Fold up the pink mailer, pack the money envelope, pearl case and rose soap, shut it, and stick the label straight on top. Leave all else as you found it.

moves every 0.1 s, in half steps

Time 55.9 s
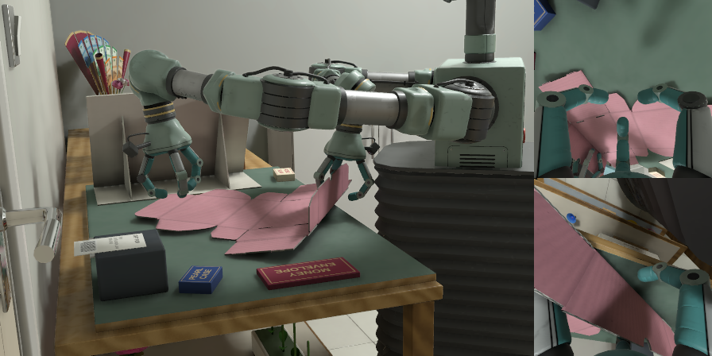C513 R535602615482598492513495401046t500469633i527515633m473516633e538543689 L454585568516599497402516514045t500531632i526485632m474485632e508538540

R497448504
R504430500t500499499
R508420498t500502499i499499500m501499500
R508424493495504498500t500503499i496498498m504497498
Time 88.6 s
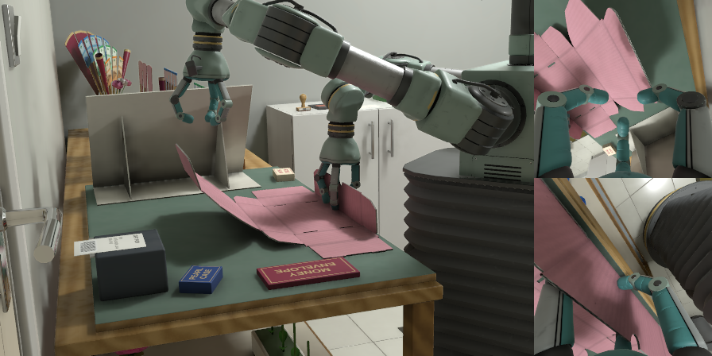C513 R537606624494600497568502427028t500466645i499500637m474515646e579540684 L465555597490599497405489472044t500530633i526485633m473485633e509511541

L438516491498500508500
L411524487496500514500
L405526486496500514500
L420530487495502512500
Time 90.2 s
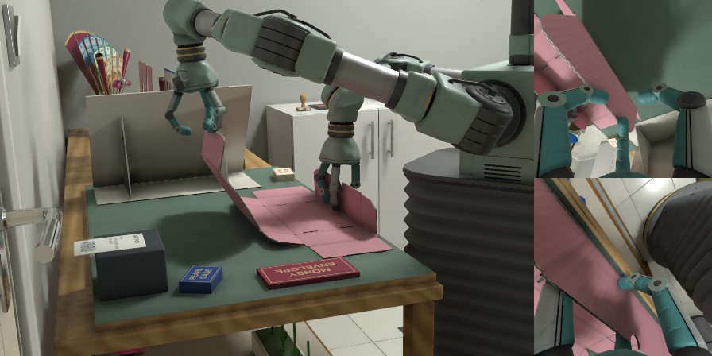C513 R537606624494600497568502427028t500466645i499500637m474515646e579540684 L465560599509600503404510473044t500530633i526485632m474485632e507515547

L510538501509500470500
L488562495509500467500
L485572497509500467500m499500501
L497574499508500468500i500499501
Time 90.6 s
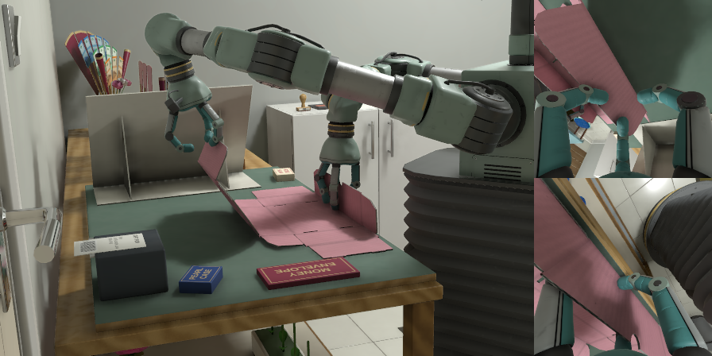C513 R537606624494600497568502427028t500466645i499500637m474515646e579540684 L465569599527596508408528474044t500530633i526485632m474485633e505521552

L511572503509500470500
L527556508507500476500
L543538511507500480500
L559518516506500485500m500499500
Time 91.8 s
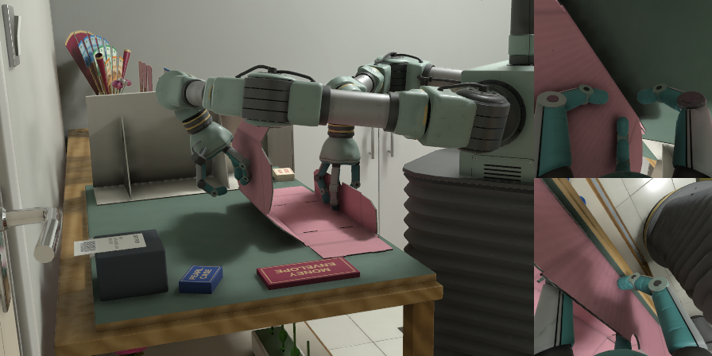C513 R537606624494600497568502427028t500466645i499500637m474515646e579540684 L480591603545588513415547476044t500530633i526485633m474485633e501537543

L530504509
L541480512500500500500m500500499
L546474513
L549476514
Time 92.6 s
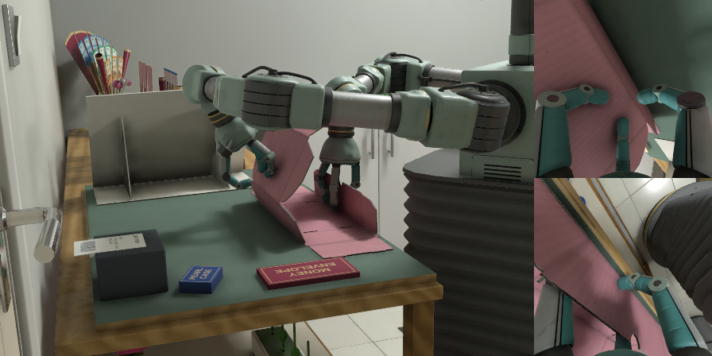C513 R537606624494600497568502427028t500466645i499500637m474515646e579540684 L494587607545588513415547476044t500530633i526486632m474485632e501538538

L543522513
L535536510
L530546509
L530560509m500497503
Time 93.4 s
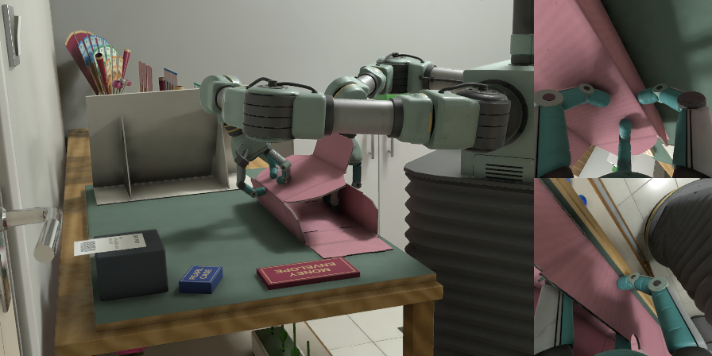C513 R537607624491600496568503427029t500465645i499499637m473514646e580541685 L502593610545588515415547476042t500531633i526489624m474489626e501543536

R499500503500500500500 L499500503500500500500i501493512m498493511
Rm499503500 Li501492513m497492512
Rm498505500 Li502490514m496490513
Rm496505499 Li502491510m495492509
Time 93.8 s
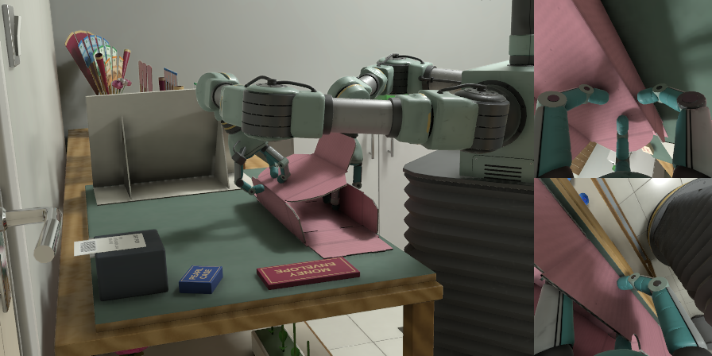C513 R537607624489599495568504427029t500466645i498500637m472517646e581542686 L500591610545588516415548476042t500530633i526485633m477485634e501542536

Rm496505499 Lm494492506
R498502501m498502500 L508512502m493493505
R498510501m501498500 L503498501496502500500m493494504
R498516501 L491482496i504492505m493495502
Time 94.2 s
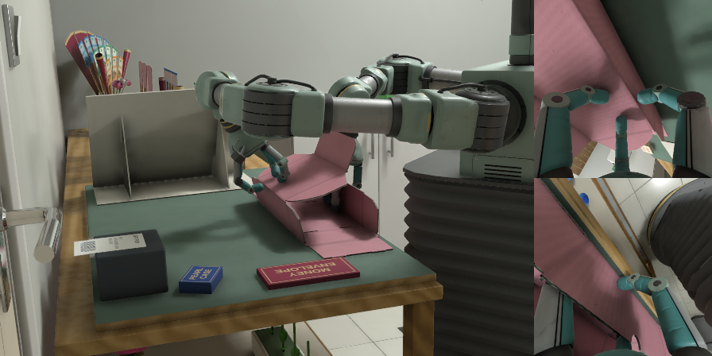C513 R537607624489599495568504427031t500466645i498500636m470519646e581542686 L500590609545588514415548476045t500530633i524483636m474481637e501541536

R498516501 L472478490496502500500i505493504
Rm503496501 L453480485i504496501m496499499
Rm504493501 L438494479i503497500m501503497
Rm504492502 L435504481i502499499m504505496
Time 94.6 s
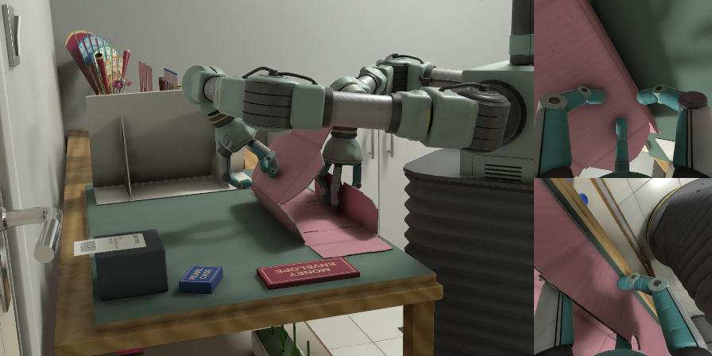C513 R537607624490599495568503427031t500466645i499500636m471518646e580541685 L492588607546588513415547476050t500530633i527479637m470481636e501538539

R501516502m503491502 L435514481i501500498m504505496
Rm503490502 L436522483499500503500i501501498
Rm503489501 L438526482i501502498
L437522480498500508500i501502498
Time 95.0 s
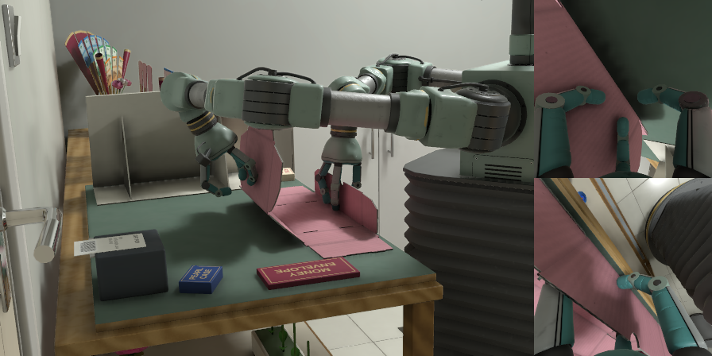C513 R537606623491599494568502427029t500466645i500499637m472516648e580542686 L481591604545588513415547476047t500530633i527481634m473485632e501538543

L434498475494500519500i500503498
L429472471491500533500i500503498
L426452465487500543500i500503499
L427444463487500546500i499502500
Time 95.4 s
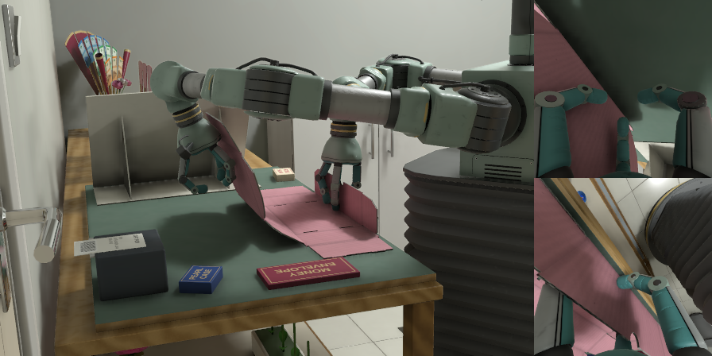C513 R537606623491599494568502427029t500466645i500499637m472516648e580542686 L469588599529595508408530474046t500530633i527484632m473485632e502534544

L430438463487500546500
L435430465487500543500
L443424472489500538500
L455418477490500535500
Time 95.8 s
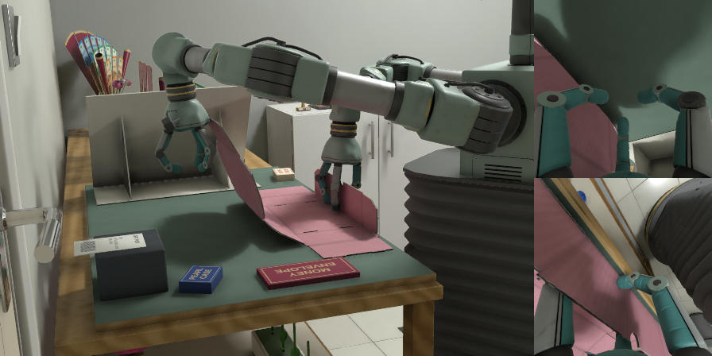C513 R537606623491599494568501427029t500466645i500499637m472516648e580542686 L458577593506600502404506473045t500530633i526485633m473485632e504526543

L474410487491500530500
L490402494492500527500
L503394501492500523500
L505392502494500522500
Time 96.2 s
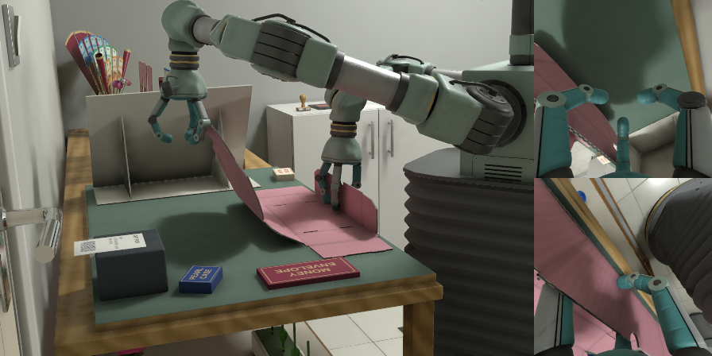C513 R537606623491599494568501427029t500466645i500499637m472516648e580542686 L455561591491600498404490473045t500530633i526485633m473485632e507517542

L506392503494500522500
L505400502494500519500
L505430502494500515500
L504462503
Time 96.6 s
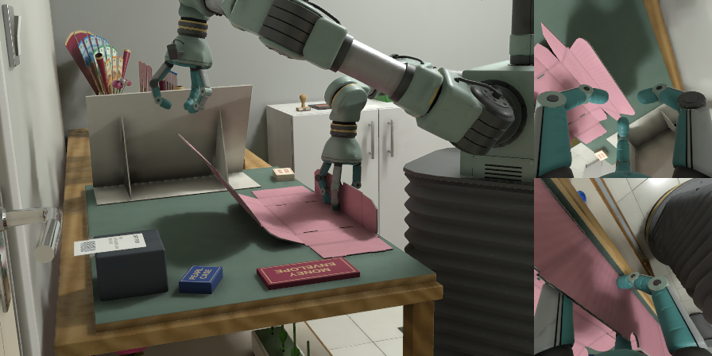C513 R537606623491599494569501427029t500466645i500499637m472516648e580542686 L455546592480598495406480473045t500530633i526485633m473485632e511507544

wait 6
L501500502
hold
hold
hold
L500522504502500495500
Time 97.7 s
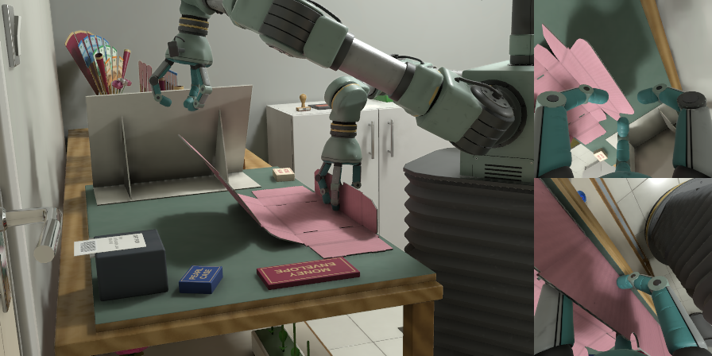C513 R537606623491599493568501427029t500466645i500499637m472516648e580542686 L455546592480598494406479473045t500530633i526485633m473485632e511506544

L500544509502500492500
L501566511502500487500
L501570511504500486500
L502572512504500486500
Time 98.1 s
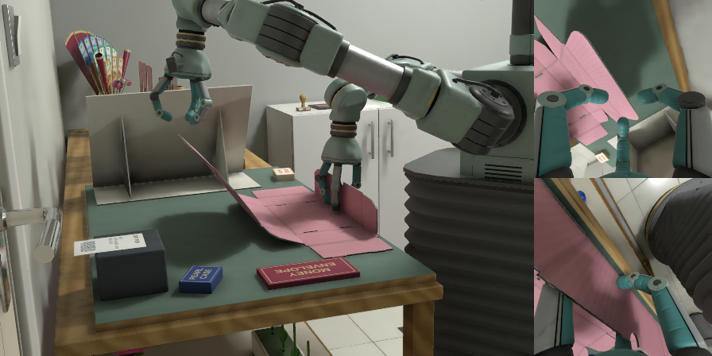C513 R537606623491599493568501427029t500466645i500499637m472516648e580542686 L455553593484599495405484473045t500530633i526485633m473485632e509511544

L501566511505500488500
L502548508
L503528505
L513518507
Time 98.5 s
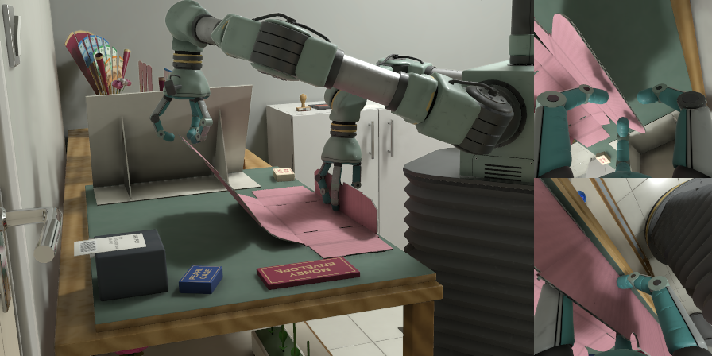C513 R537606623491599493568501427029t500466645i500499637m472516648e580542686 L455564595491600497404490473045t500530633i526485633m473485632e507517544

L520522507
L527530508
L527536508
L511548503496500514500
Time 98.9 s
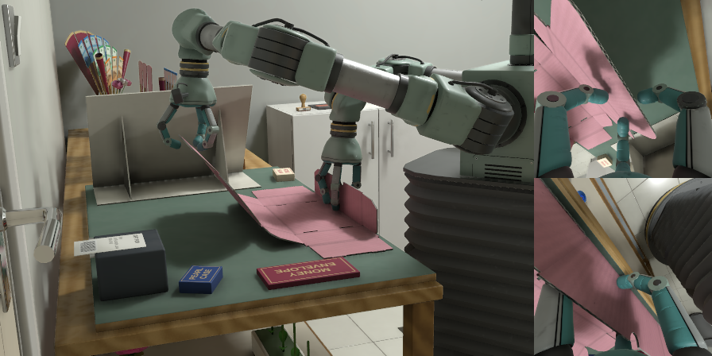C513 R537606623491599494569501427029t500466645i500499637m472516648e580542686 L459568596490600497404490473045t500530633i526485633m473485632e506519541

L489562497492500527500
L470572491489500538500
L463576491488500541500
L463580491489500538500
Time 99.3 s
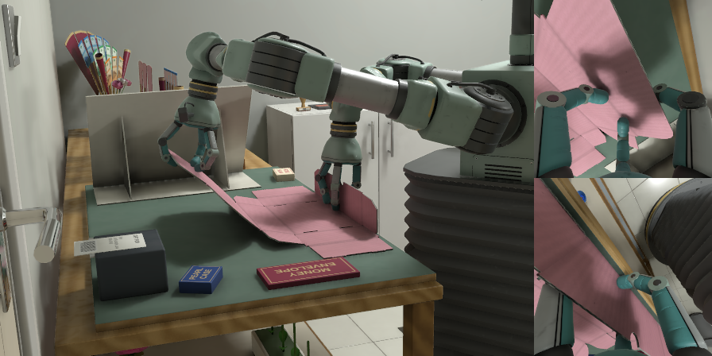C513 R537606623491599494568501427029t500466645i500499637m472516648e580542686 L455579594473596492408472474045t500531633i526485633m473485632e504524537

L467580491491500533500
L473580492492500534500t500499499
L477578495489500538500
L482574496486500544500
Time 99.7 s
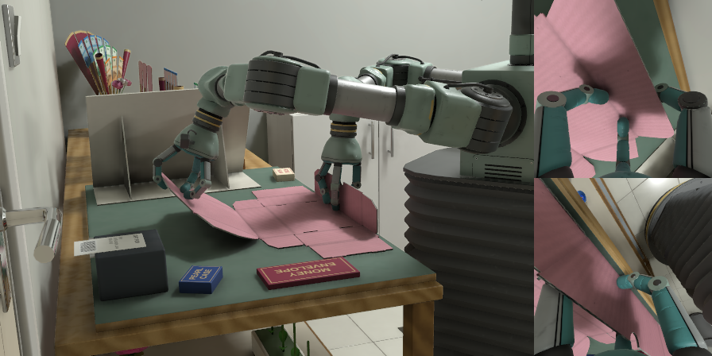C513 R537606623491599493568501427029t500466645i500499637m472516648e580542686 L449592593455588487415453476045t500532633i526485632m474485632e503531536

L489572497486500549500t500497499m500500501
L496566500485500552500t500497498
L500560500485502552500t500496498i500499501
L501542502489502538500
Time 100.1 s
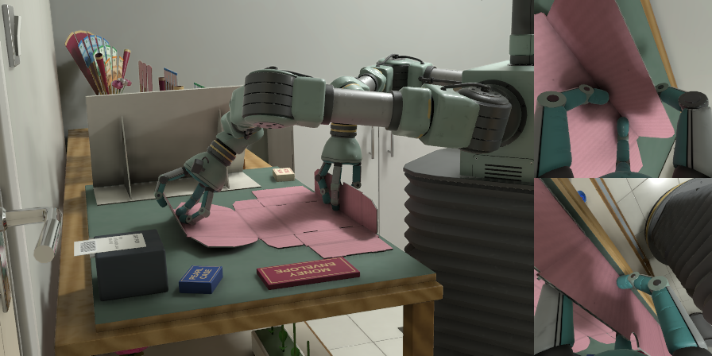C513 R537606623491599494568501427029t500466645i500499637m472516648e580542686 L447603592433572481431430480045t500532633i526485632m474485632e501537539

Lt500496498
L501506502
L503496501500498500500
L505474502503498485500m500499501
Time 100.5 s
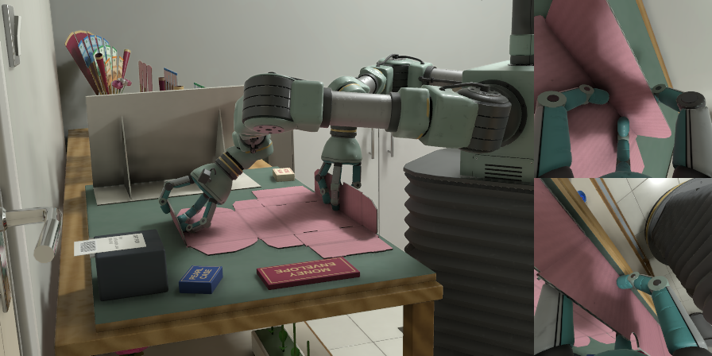C513 R537606623491599494568501427029t500466645i500499637m472516648e580542686 L447606592427565479437424482043t500529633i526486633m474486633e501539541

L511450503509498467500
L518428504513500454500i501498500
L524420507517500447500i501500500m500499500
L531416510515502448500
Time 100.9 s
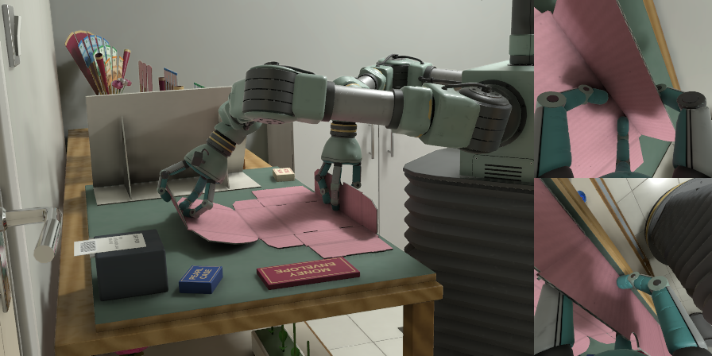C513 R537606623491599494568501427029t500466645i500499637m472516648e580542686 L449597593443580483423441478044t500529632i526484633m474485633e502534537

L540412515514500451500t500499499m500500499
L548408517515500453500i499500500
L554406518513500454500t500501501
L550410516513500457500
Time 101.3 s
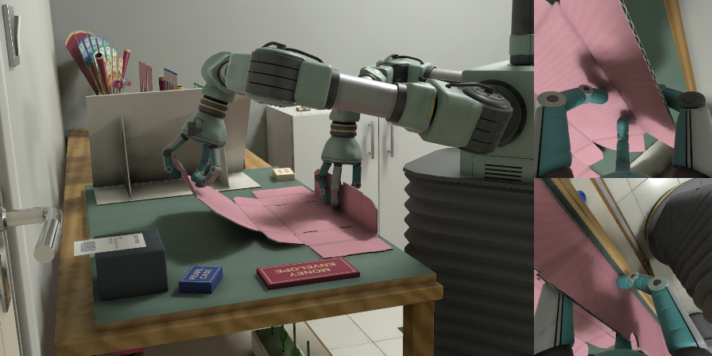C513 R537606623491599493569501427029t500466645i500499637m472516648e580542686 L456585595464593490411463474043t500529631i526485633m474485632e504526536

L544412514511500462500
L533408509508500473500
L523400508506500481500t500501500
L517394506504500486500
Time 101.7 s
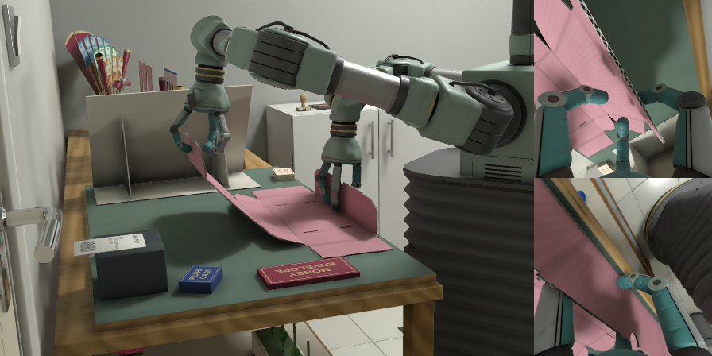C513 R537606623491599493568501427029t500466645i500499637m472516648e580542686 L464568597485599496405484473044t500530632i526485633m474485632e506518539

L516396500506500490500
L521424477518506495500
L528458448533512502500
L535488423544518505500
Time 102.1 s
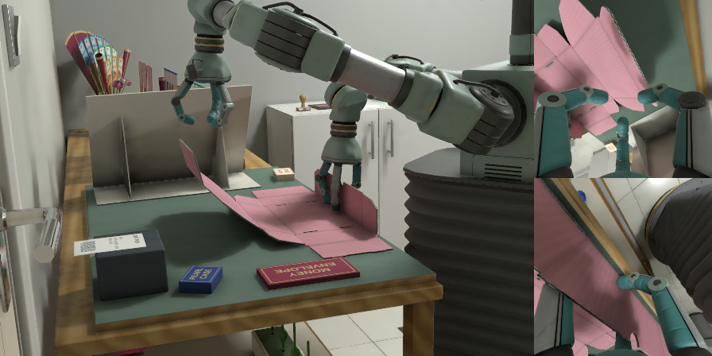C513 R537606624491599493569501427029t500466645i500499637m472516648e580542686 L467555595489599504404490474044t500531632i526485633m474485632e509513534

L539496413550518509500
L541500413553518510500
L540502416553518510500
L540508419553518510500
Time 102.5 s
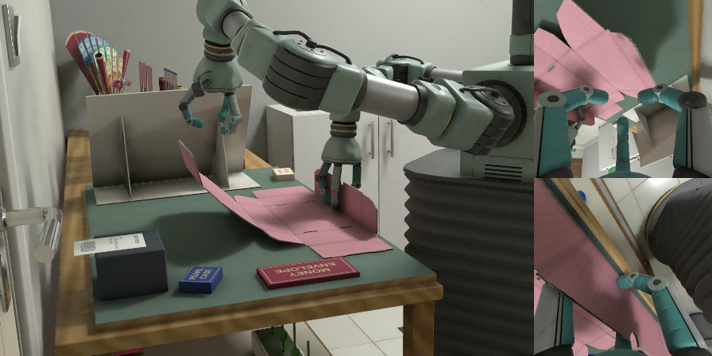C513 R537606623491599494568501427029t500466645i500498637m473516648e580542686 L473555581486593535402492482044t500531632i526485633m474485632e513526505

L537514422551518510500
L536526425552518512500
L534536429552516515500
L533546432553514517500
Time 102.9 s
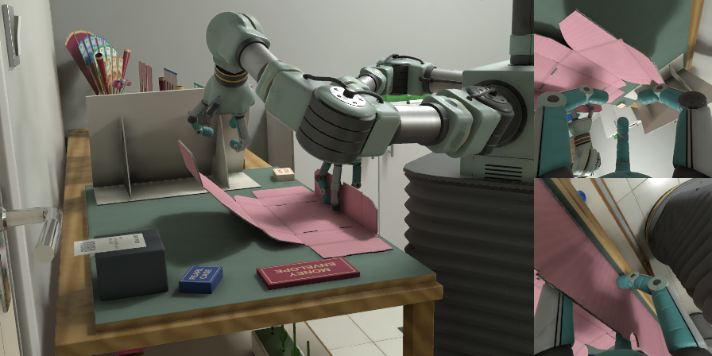C513 R537606623491599493568501427029t500466645i500498637m473516648e580542686 L479558569485577562401489489044t500531632i526485633m474485632e526542483

L532552434553514517500
L531558437551512518500
L531558437551512518500e613574431
L529560436552512519500
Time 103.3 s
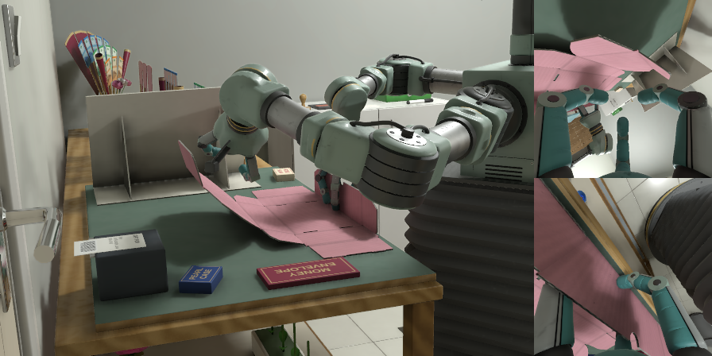C513 R537606623491599493568501427029t500466645i500498637m473516648e580542686 L484567559484555582402482493044t500531632i526485633m474485632e545555467

L530558438554512518500
L528560439554510518500
L527556442549510519500
L518540458535508515500
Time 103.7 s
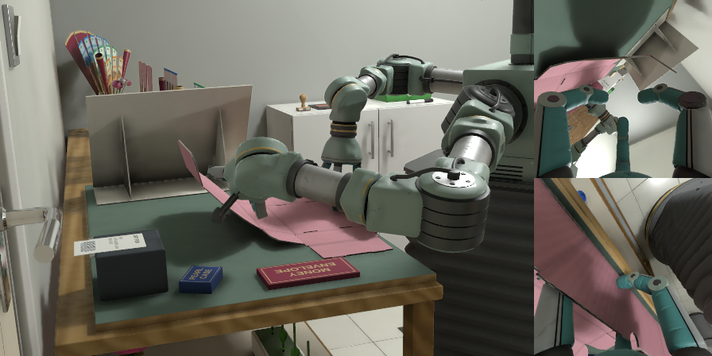C513 R537606623491599493568501427029t500466645i500498637m473516648e580542686 L488576549485526595404474492044t500531632i526485633m474485632e560568462

L511520478
hold
hold
L504498503500500500500
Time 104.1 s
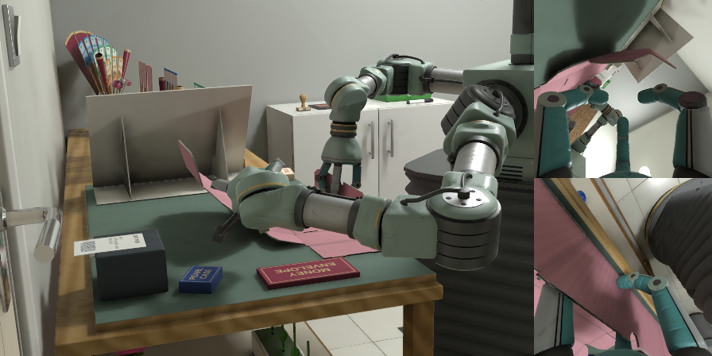C513 R537606623491599493568501427029t500466645i500498637m473516648e580542686 L490579546486517598405471492044t500531632i526485633m474485632e562572462

hold
L501498502
Lt500515506i501500504m506503503
Li510495504
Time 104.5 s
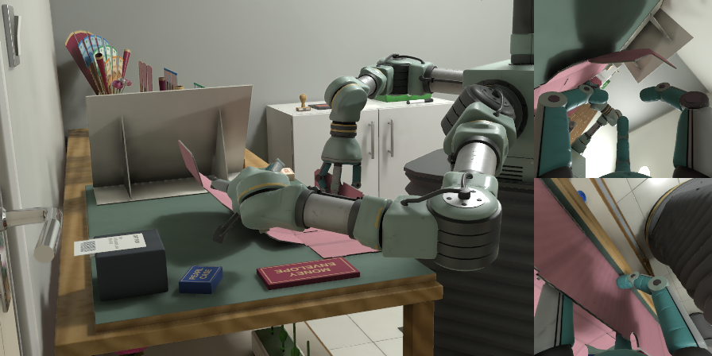C513 R537606623491599493568501427029t500466645i500498637m473516648e580542686 L490579546486517598405471492049t500538636i527484635m476486634e562572462

Li508496504m506504503
Lt500504502i508496503m506504502
Lt500502502i505497503m506504502
Lt500502502i504498503m506504502
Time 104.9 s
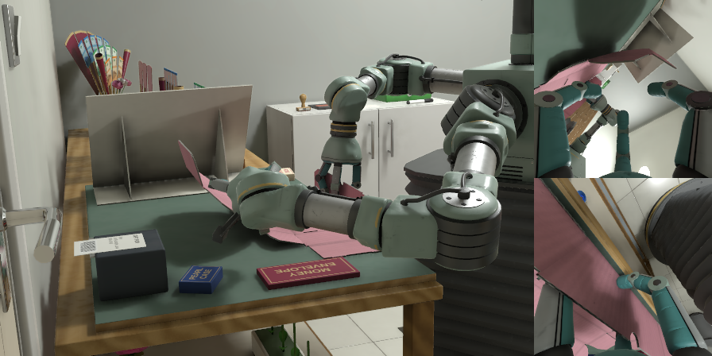C513 R537606623491599493568501427029t500466645i500498637m473516648e580542686 L490579546486517598405471492055t500546640i536479639m483490637e562572462

Lt500504503i504498503m504502502
Lt500506504i504498503m501501503
Lt500507504i504497502m499499503
Lt500506503i504497502m497498503
Lt500506502i504497502m497498503
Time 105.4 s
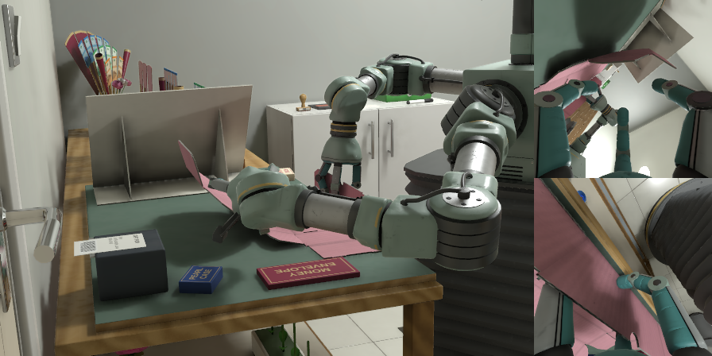C513 R537606623491599493568501427029t500466645i500498637m473516648e580542686 L490579546486517598405471492065t500554645i542476643m484491641e562572462

Lt500505502i504498502m497498504
Li504498502m497498503
Li504498502m497498503
L503500501501502502500i504498502
L507504505503506510500i505497501e497518506
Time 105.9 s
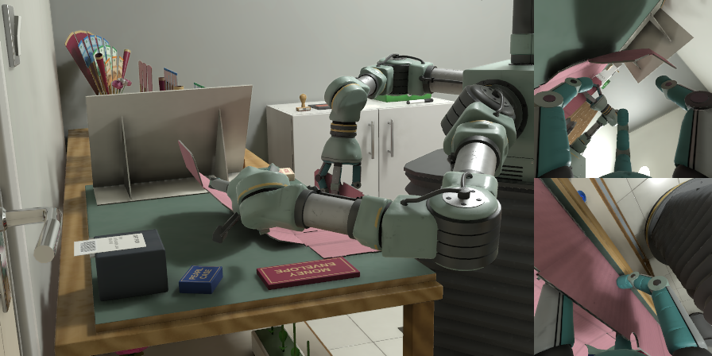C513 R537606623491599493568501427029t500466645i500498637m473516648e580542686 L490579546486517598405471492077t500559647i549472646m479488646e562572462

L513512511506514519500i505497501
L516516516510518526500i505497501
L517518518510522531500i505497501
L517518518511522533500i505497500
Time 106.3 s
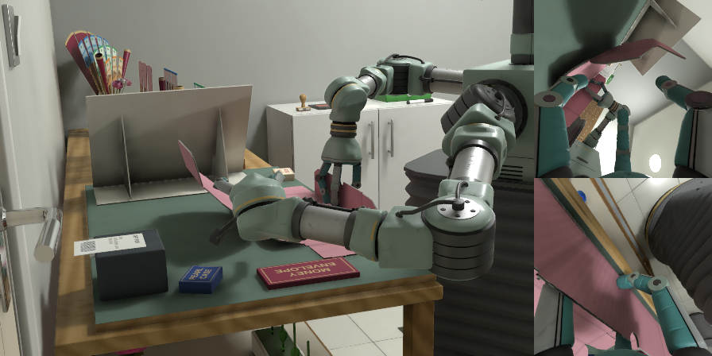C513 R537606623491599493568501427029t500466645i500498637m473516648e580542686 L492581548493511599408460499082t500559647i555468648m479488646e561577464

L519518517511522533500i505497500
L518518515511520533500i505497500
L518516515510520531500i504497500
L511512512507514521500i504497500
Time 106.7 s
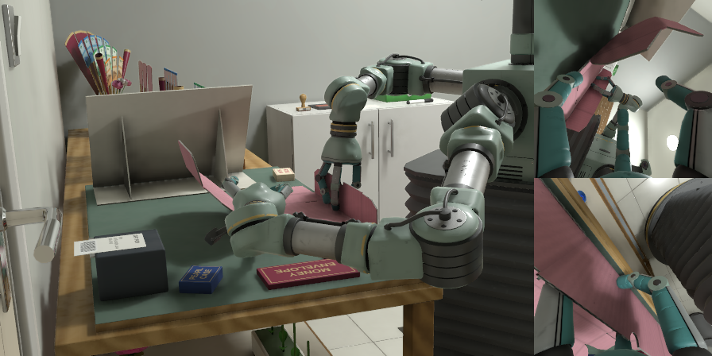C513 R537606623491599493568501427029t500466645i500498637m473516648e580542686 L495584551504505600418443506087t500559647i561465648m479488646e558580466

Li504498500
Li505498500
Li505498499
Li504498499
hold
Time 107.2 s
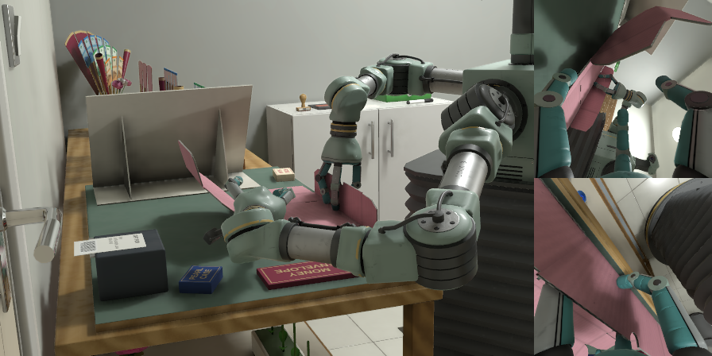C513 R537606623491599493568501427029t500466645i500498637m473516648e580542686 L496585551507503600421439508092t500559647i568461647m479488646e557581467

L496494497496496493500
L484490493489490481500
L474486487483482468500e500470488
L467484486478478460500e498462488
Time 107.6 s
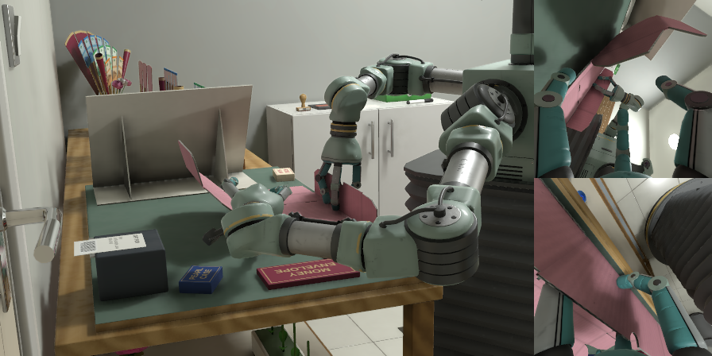C513 R537606623491599493568501427029t500466645i500498637m473516648e580542686 L494584550503507600416446507093t500559647i569460647m479488646e557578466

L465486490479478457500
L463488495481480453500
L463496502485484451500
L461500508486486450500
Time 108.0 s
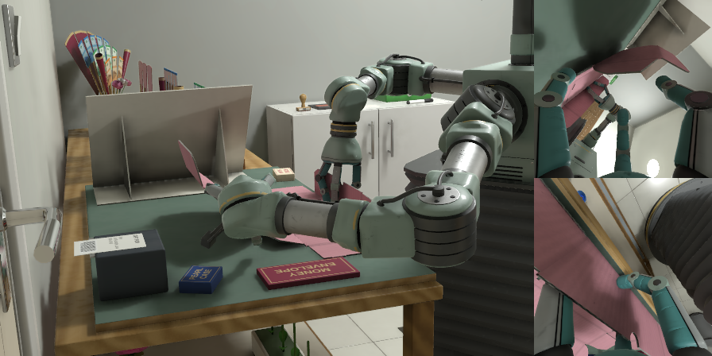C513 R537606623491599493568501427029t500466645i500498637m473516648e580542686 L487583549495519598404470501093t500559647i569460647m479488646e555571464

L463502520489490456500
L467504536493496467500
L474504553501502481500e442450523
L480504563505506493500e440452528
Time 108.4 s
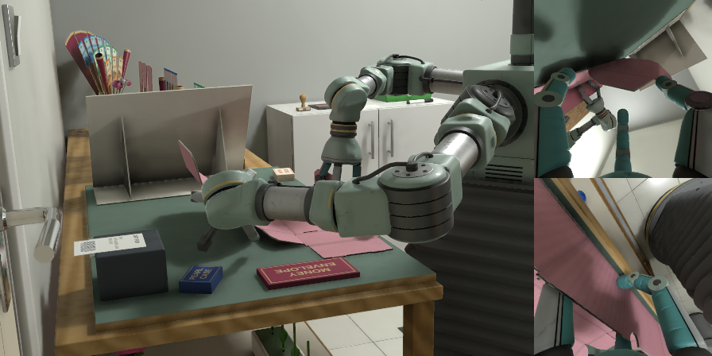C513 R537606623491599493568501427029t500466645i500498637m473516648e580542686 L482584554497524597400491499093t500559647i569460647m479488646e547563467

L485502572510508501500e438450532
L487502576515508506500e435454540
L495502569516508512500
L507502553515506519500
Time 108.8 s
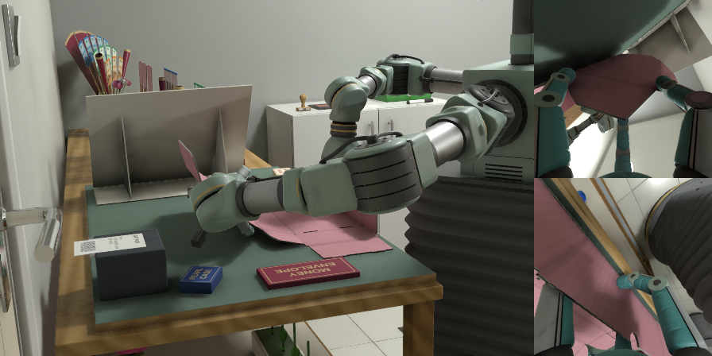C513 R537606623491599493569501427029t500466645i500498637m473516648e580542686 L479584566501517598401489503093t500559647i569460647m479488646e537556473

L519500540513506527500
L528500530511504533500
L532500526509504534500
Re494506489 L536504516508502535500e508500493
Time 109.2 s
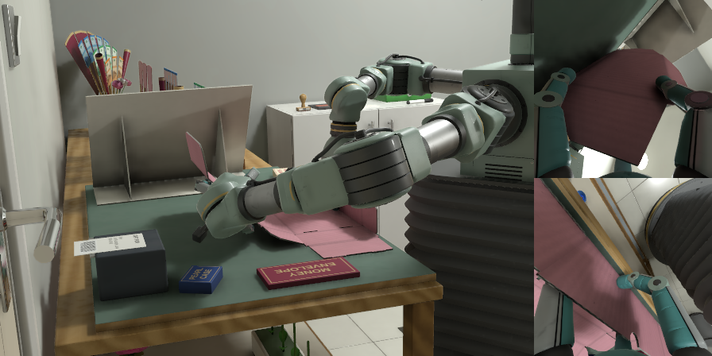C513 R537606623491599493569501427029t500466645i500498637m473516648e580542686 L483585571502511599404473505093t500560647i569460647m479488646e535555474

L540506510508502535500e512500489
L543506504508502535500t500502499e514500488
L543506504508504535500t500503499e514502488
L543506504508504535500t500504499e510500490
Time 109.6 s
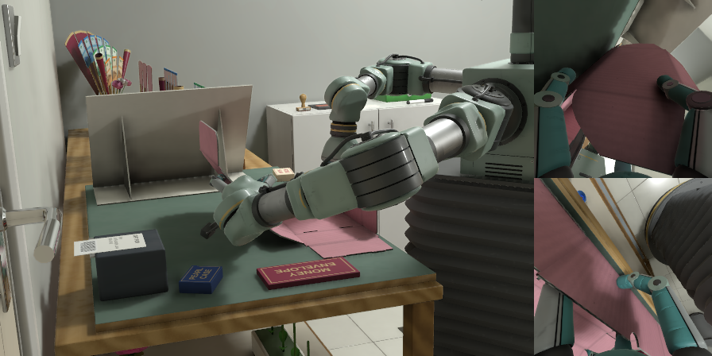C513 R537606623491599493569501427029t500466645i500498637m473516648e580542686 L489586572501507600411454504095t500562646i569460647m479488646e538555472

L538498507507500528500t500503500e514498488
L532482508504496516500t500501501
L526466511498492505500t500498502
L523458513495492498500t500494502
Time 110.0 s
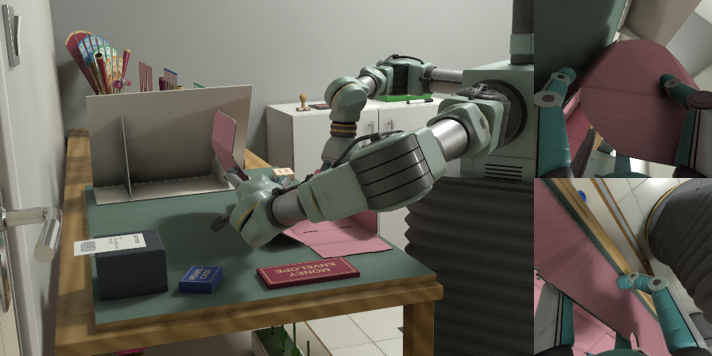C513 R537606623491599493568501427029t500466645i500498637m473516648e580542686 L495584574500504600417444502096t500564647i569460647m479488646e541555469

L524458514492490493500t500492502
L528460517491490491500t500492500
L533462518492490490500t500496499
L537466518492490490500t500502498i497498501
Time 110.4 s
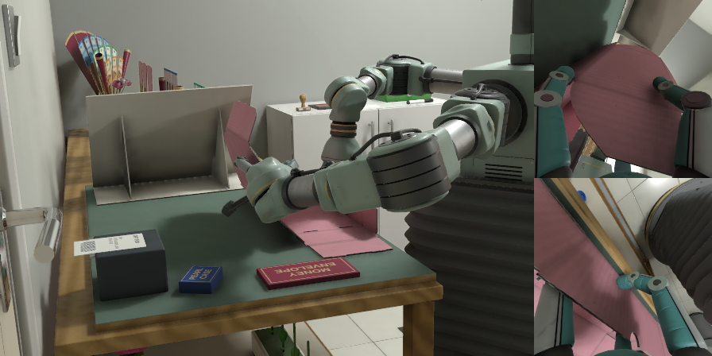C513 R537606623491599493568501427029t500466645i500498637m473516648e580542686 L499578576494509599415447500092t500555648i572461646m479488646e546554466

L534474516494492489500t500504499i494497502
Li492496502
Li490495503
Lt500501500i490495502
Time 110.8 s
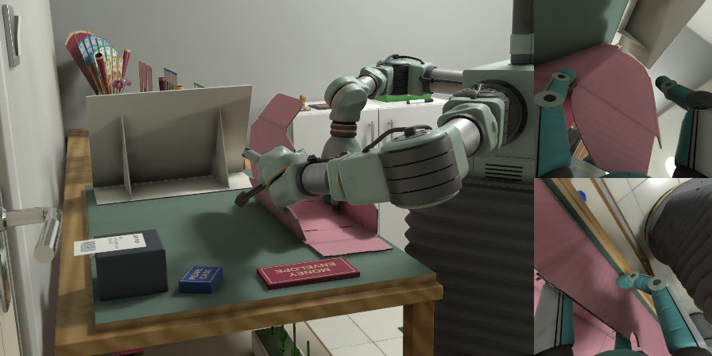C513 R537606623491599493568501427029t500466645i500498637m473516648e580542686 L502575577491512599413450498093t500559647i569460647m479488646e549553465

L504498503
Li493496500
Li497497499
Li500497498m499501501
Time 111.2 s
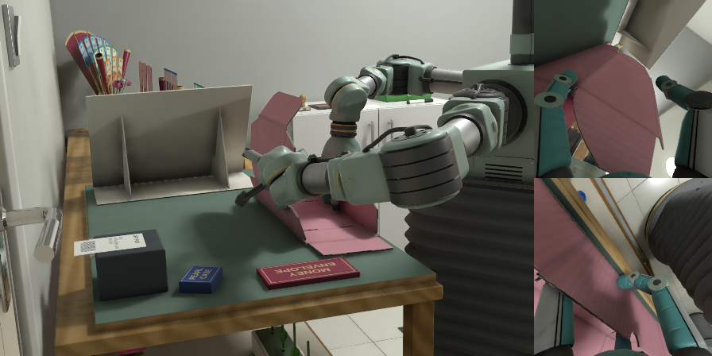C513 R537606623491599493568501427029t500466645i500498637m473516648e580542686 L502575577491512599413450498092t500560647i566460648m479488646e549553465

L506498503i503498498
L516496505i505498498
L529496507500498500500i506498499m501500500
L539496508499498503500i502497500
